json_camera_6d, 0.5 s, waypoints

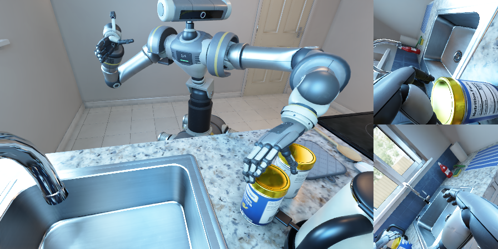R -244 -277 665, 78 45 -43, -62 56 -55, 81, tips 13 -31 89, 18 110 89, 3 110 91, -11 111 88, -26 105 71. L 178 106 392, 4 100 9, 98 -5 19, 81, tips 13 17 100, 17 -92 103, 3 -96 101, -11 -96 98, -23 -94 82. Camera 1343, 2 -83 -55
{"right": {"position": [-0.244, -0.277, 0.665], "rotation": [0.008, -0.700, -0.714, -0.622, 0.555, -0.552], "gripper": 0.081, "thumb": [0.013, -0.031, 0.089], "index": [0.018, 0.110, 0.089], "middle": [0.003, 0.110, 0.091], "ring": [-0.011, 0.111, 0.088], "little": [-0.026, 0.105, 0.071]}, "left": {"position": [0.178, 0.106, 0.392], "rotation": [-0.193, -0.077, 0.978, 0.981, -0.053, 0.189], "gripper": 0.081, "thumb": [0.013, 0.017, 0.100], "index": [0.017, -0.092, 0.103], "middle": [0.003, -0.096, 0.101], "ring": [-0.011, -0.096, 0.098], "little": [-0.023, -0.094, 0.082]}}

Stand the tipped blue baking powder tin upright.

{"right": {"position": [-0.244, -0.277, 0.666], "rotation": [0.008, -0.701, -0.713, -0.623, 0.555, -0.552], "gripper": 0.081, "thumb": [0.012, -0.031, 0.089], "index": [0.018, 0.110, 0.089], "middle": [0.003, 0.110, 0.091], "ring": [-0.011, 0.111, 0.088], "little": [-0.025, 0.105, 0.069]}, "left": {"position": [0.178, 0.115, 0.398], "rotation": [-0.193, -0.078, 0.978, 0.981, -0.053, 0.189], "gripper": 0.078, "thumb": [0.013, 0.008, 0.104], "index": [0.018, -0.089, 0.105], "middle": [0.003, -0.081, 0.105], "ring": [-0.011, -0.082, 0.102], "little": [-0.023, -0.080, 0.089]}}
